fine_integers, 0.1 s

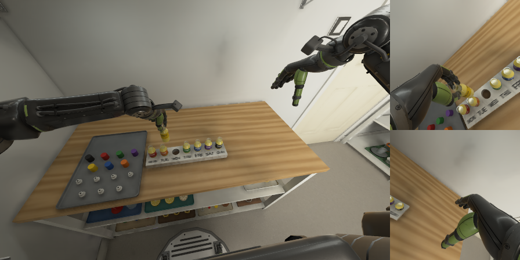R 469 -393 1120, 0 0 -100, 100 0 0, 96, tips 15 -12 123, 21 106 124, 4 106 125, -13 107 122, -28 104 102. L 516 65 975, 0 1 -100, -99 14 0, 12, tips 15 -33 124, 24 -63 125, 5 -58 125, -10 -43 55, -22 -42 51. Base. Camera 103 -14 1360, 69 -11 -71, -15 -99 0
46872,-39285,111980,-22204,-22201,19,9600,1497,-1203,12307,2111,10564,12424,396,10632,12533,-1253,10667,12163,-2814,10435,10223,51578,6506,97482,-20501,23685,50,1225,1483,-3327,12386,2411,-6266,12530,536,-5838,12450,-1013,-4256,5548,-2195,-4167,5057,0,0,0

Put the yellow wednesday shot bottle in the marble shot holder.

46863,-39311,111964,-22204,-22202,26,9600,1492,-1200,12307,2112,10562,12425,393,10631,12533,-1256,10666,12164,-2816,10434,10224,50378,3212,94181,-20661,23643,-18,59,1708,-5396,11632,2188,-5056,12130,515,-4925,12024,-1051,-4201,5575,-2152,-4168,5051,-13,18,0
